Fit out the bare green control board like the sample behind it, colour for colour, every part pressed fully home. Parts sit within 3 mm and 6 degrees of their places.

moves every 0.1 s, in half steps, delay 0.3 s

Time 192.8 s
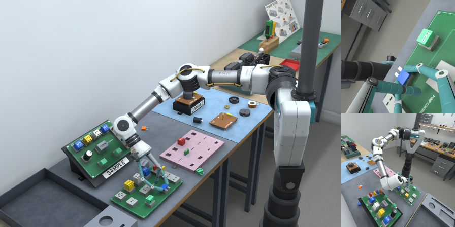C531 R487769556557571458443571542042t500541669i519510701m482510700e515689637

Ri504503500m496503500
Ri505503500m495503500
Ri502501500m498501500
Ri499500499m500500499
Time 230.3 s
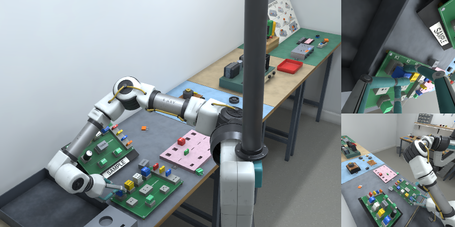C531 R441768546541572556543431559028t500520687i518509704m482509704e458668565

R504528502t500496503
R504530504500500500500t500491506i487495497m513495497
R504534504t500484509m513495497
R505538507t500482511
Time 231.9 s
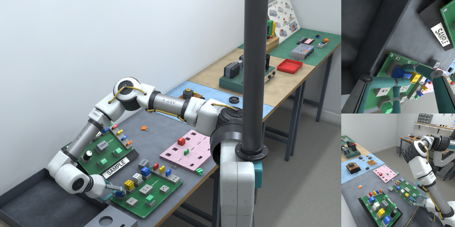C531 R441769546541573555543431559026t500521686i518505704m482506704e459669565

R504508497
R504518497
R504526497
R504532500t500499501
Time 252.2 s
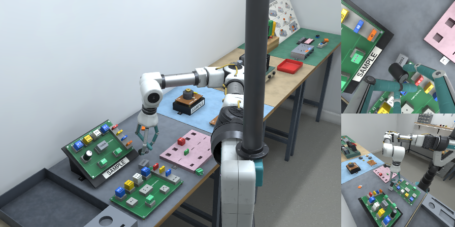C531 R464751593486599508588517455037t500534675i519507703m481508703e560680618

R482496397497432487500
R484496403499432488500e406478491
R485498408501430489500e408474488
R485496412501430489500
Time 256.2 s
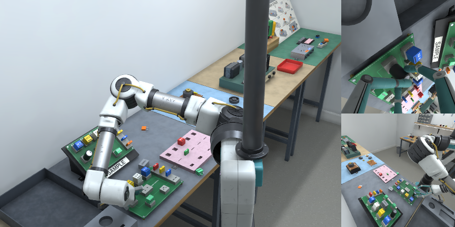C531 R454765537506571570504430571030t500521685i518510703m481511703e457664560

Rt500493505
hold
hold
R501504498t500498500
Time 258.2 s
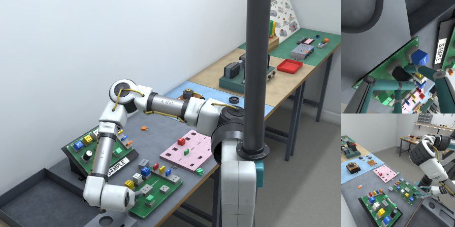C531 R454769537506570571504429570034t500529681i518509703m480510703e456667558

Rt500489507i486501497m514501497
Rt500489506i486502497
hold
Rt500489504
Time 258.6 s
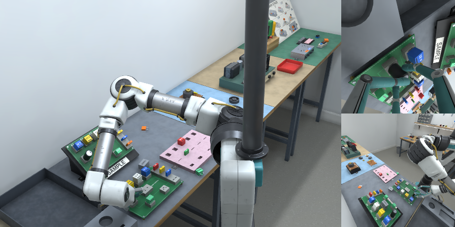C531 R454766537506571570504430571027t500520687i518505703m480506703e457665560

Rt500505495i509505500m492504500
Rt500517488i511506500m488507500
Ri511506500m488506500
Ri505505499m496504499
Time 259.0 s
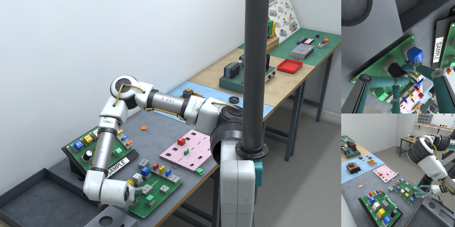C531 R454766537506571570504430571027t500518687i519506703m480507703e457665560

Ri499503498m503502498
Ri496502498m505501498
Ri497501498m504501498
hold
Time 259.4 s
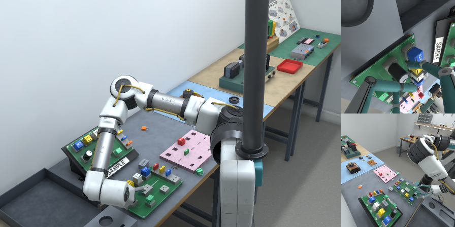C531 R454766537506571570504430571054t500535676i529513702m470513702e457665560

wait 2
R504478515497506501500
R505460536495510502500
R508456573490516502500
R513468600486520502500
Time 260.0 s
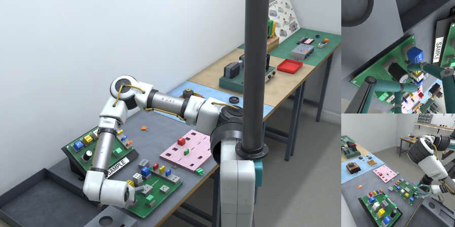C531 R454766537506571570504430571049t500535676i525514700m475514700e456665559

R515482622485522504500
R515490628485522504500
R516494629487522505500
R516494629487522505500e625502609
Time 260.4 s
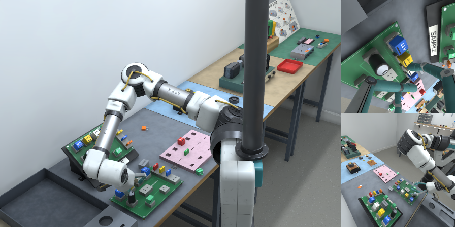C531 R456760553512577563514436576049t500535676i525514700m475514700e470658581

R515496628486522506500
R516498624486522506500e637534593
R515502614487520507500e627542577
R515510599490518506500e607544558
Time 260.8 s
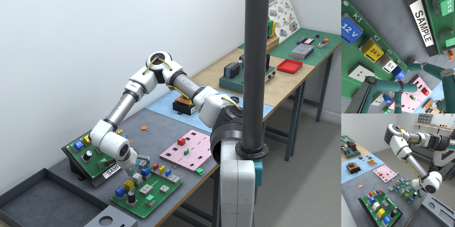C531 R460760576518583553526444578049t500535676i525514700m475514700e492658601

R509518572493514505500e572540536
R506526546496510503500e545538522
R504522520499506502500
R501510507
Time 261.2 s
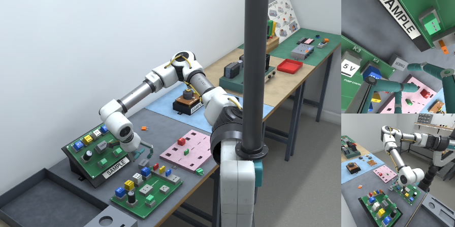C531 R462762594521587544538451579049t500535676i525514700m475514700e512665613

hold
hold
R502498496
hold
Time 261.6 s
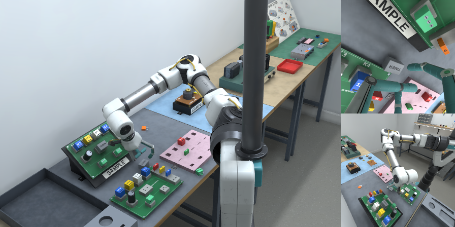C531 R462765597521588543540452578049t500535676i525514700m475514700e514668614

hold
hold
R502498496
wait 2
R498514495497500501500
R496530491496502503500
R496542491
R498542495
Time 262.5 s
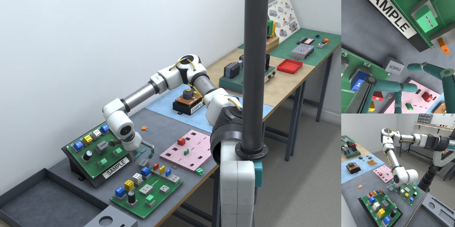C531 R462765597521588543540452578049t500535676i525514700m475514700e514669614

R500534496
R501524498
R501512498
hold
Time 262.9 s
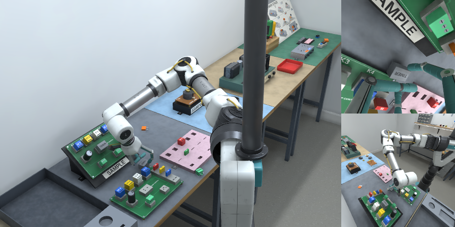C531 R461772596521589542541453578049t500535676i525514700m475514700e512670613

hold
hold
Ri490495501m510495501
hold
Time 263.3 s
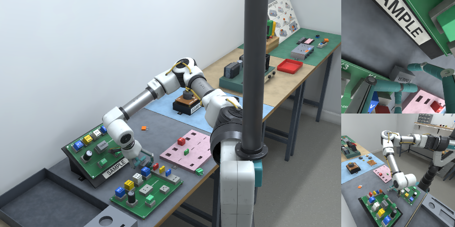C531 R461775596521589542541454578049t500535676i525514700m475514700e511671613

Ri490494500m510494500
Ri488493499m512493499
Ri487494499m513493498
Ri487495498
Rm513496497
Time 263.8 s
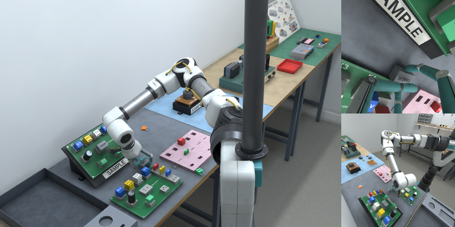C531 R461775596521589542541454578040t500535676i520511702m480511702e511671613

hold
hold
R502476496
R503448495499504502500
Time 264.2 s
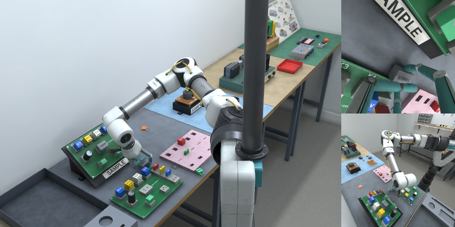C531 R461775596521589542541454578039t500535676i519509703m481509703e511671613

R504412487499514502500
R507394477500526500500
R506392465501542498500
R506404456501556498500
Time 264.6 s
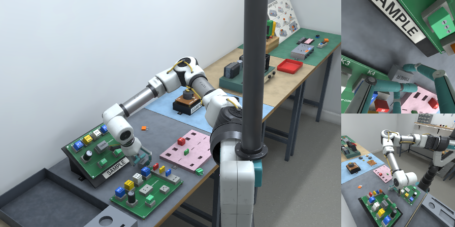C531 R461770595520589541543454578038t500535676i519507703m481507703e512671613

R506424452501568498500
R511442452499572497500
R511460456499574497500
R510470458498576499500
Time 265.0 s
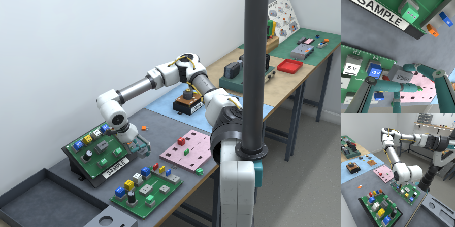C531 R463752589531589534562454564038t500535676i519507703m481507703e513667613

R508478462500576500500e507504504
R509482464500576500500e514506507
R510488467501576498500e521506508
R511492470498576499500e531514513
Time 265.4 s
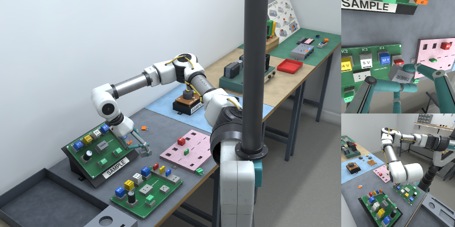C531 R465745580543589516584454530038t500535676i519507703m481507703e510666612

R512496472498576499500e541518516
R511496474498576499500e547518517
R512496475500576500500
R510496476500576500500
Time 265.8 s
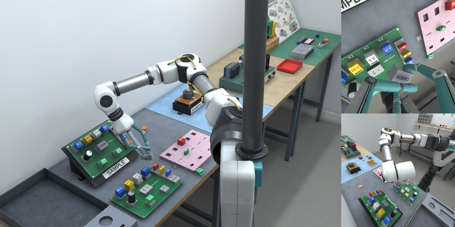C531 R467743573546589494588454489038t500535676i519507703m481507703e513667613

R512498477500576500500
R512498479498576499500
R513498482498576499500
R513498482498578499500
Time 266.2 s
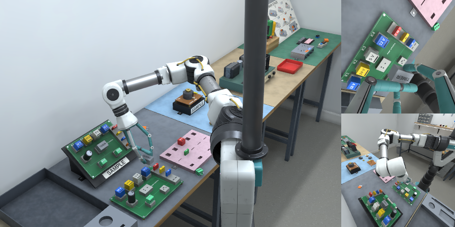C531 R468743568539589474573453451038t500535676i519507703m481507703e522670616

R513500482498576499500
R513500482498576499500
R512502484500576500500
R512506484500576500500
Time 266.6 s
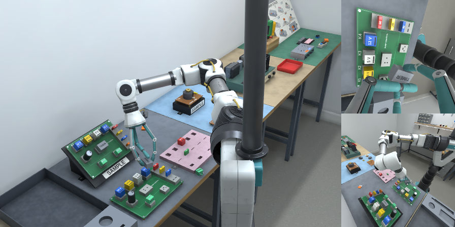C531 R469744564522588458543453423038t500535676i519507703m481507703e536675619

R512510484500576500500e597538488
R512516486498576499500e594540486
R512526486498576499500e589540482
R511536487498574499500e584532479
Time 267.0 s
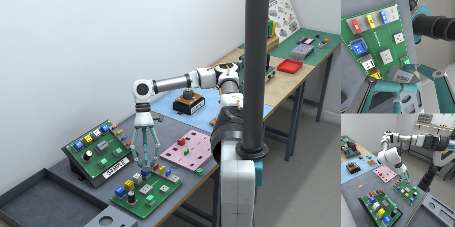C531 R469745561501588453503453412038t500535676i519507703m481507703e552679619

R510554489500564500500e572526480
R507566490499552502500
R504570493500534500500
R503560495500518500500
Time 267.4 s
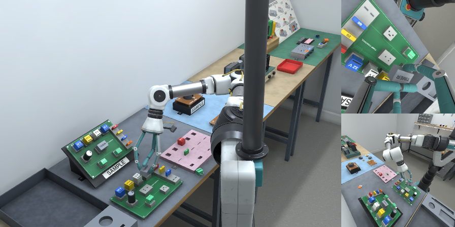C531 R469750559480588457463452420038t500535676i519507703m481507703e568686616

R501538498
R501516498500502500500
hold
hold
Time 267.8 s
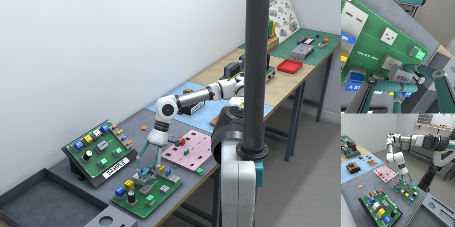C531 R469763558471588461448452429038t500535676i519507703m481507703e574687614

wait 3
R501496498
hold
hold
R501504498502500496500
R500514500503500495500
R500520500
R500522500
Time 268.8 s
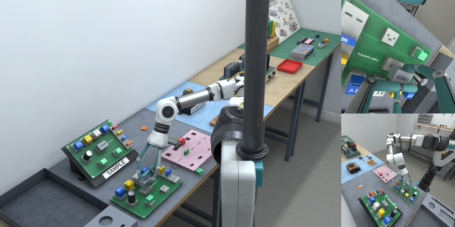C531 R469763559471588461448452430038t500535676i519507703m481507703e574687614

R503518499
R503514499500502500500
R503510499
hold
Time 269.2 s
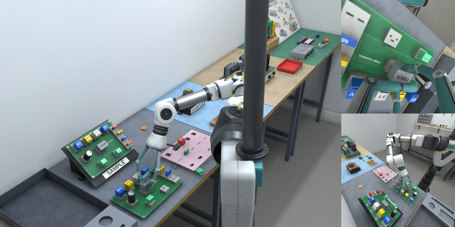C531 R469766559474589462447454429038t500535676i519507703m481507703e571686615

hold
R502504496
hold
R502502496
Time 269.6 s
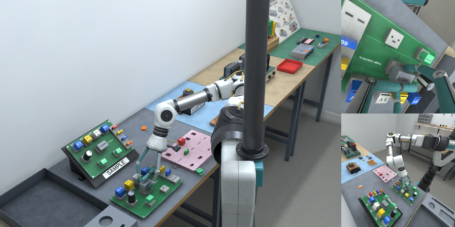C531 R469768559473589462446454430038t500535676i519508703m481508703e571686615

R502496496
R502490496
R502486496
R502486496
R504488497
R504494496
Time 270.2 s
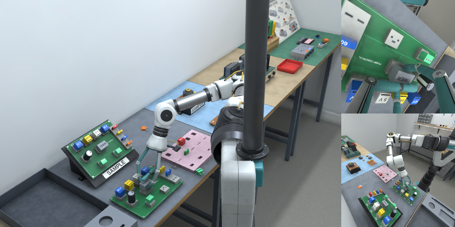C531 R469768559473589462446454430038t500535676i519507703m481508703e571686615

R504498497
R502502496
R501506498
R502508496e499508497
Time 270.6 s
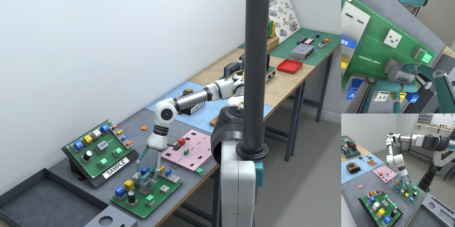C531 R469766559473589462446454430038t500535676i519507703m481508703e571686615

R501508498
R501506498500500500500
R503506499
hold
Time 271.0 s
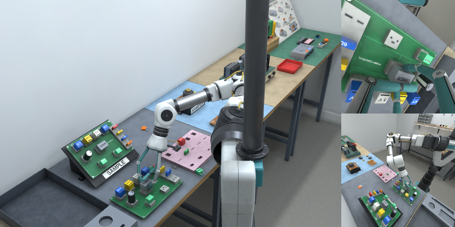C531 R469768559474589462446454430038t500535676i519507703m481508703e571686615

hold
hold
R502496496
R502490496
R502486496
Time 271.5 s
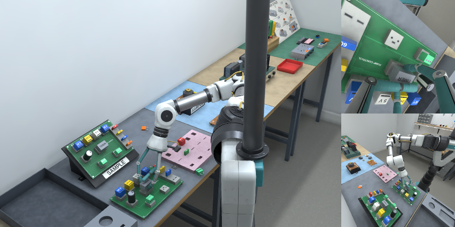C531 R469768559473589462446454430038t500535676i519508703m481508703e571687615

R501486498
hold
R501494498
R501498498
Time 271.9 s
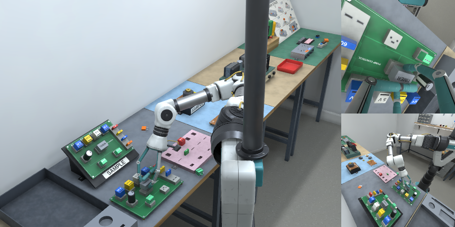C531 R469767559474589462446454430038t500535676i519507703m481508703e571687615

R501500498
R502504496
R502508496
R502510496
R503508499
